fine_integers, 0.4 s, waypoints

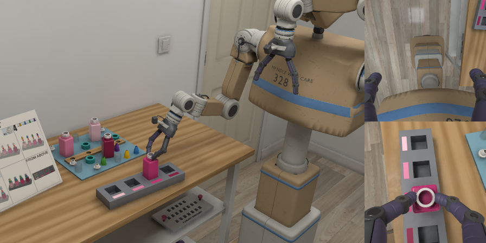R 460 -356 140, 53 -13 -84, -25 -97 -1, 23, tips 0 -20 146, 0 20 146. L 283 19 509, 0 0 -100, 0 -100 0, 126, tips 0 75 146, 0 -74 147. Base. Camera 1433 673 973, -67 -61 -44, -70 71 7
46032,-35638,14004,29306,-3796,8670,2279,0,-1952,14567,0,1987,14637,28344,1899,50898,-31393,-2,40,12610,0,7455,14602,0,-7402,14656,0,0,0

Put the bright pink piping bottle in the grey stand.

45985,-35633,13028,29310,-3791,8674,808,0,-880,14182,0,386,14040,28339,1893,50897,-31402,-2,25,12610,0,7455,14602,0,-7402,14656,1,-11,-3
